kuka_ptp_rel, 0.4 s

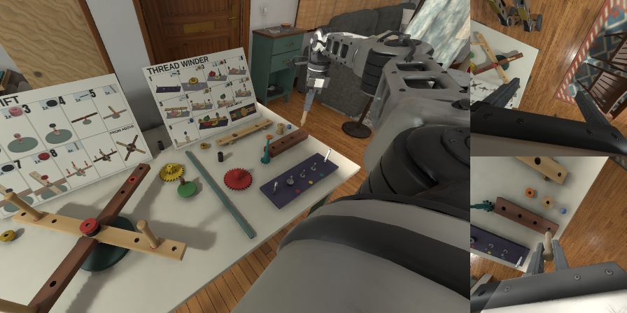R joints 90 73 -99 36 -83 85 -68, 368 -695 147, 0 0 -100, 50 -87 0, 17. L joints -4 143 18 68 140 -115 1, 340 405 546, 0 0 -100, 0 100 0, 110. Torso joints 427. Base. Head -45 44. Camera 98 -58 505, 51 -51 -69, -71 -71 0

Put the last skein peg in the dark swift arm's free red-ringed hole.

R: PTP_REL {A1 10.58, A2 5.49, A3 -0.84, A4 24.30, A5 -5.56, A6 6.68, A7 19.67}
R: GRIP(0.1)
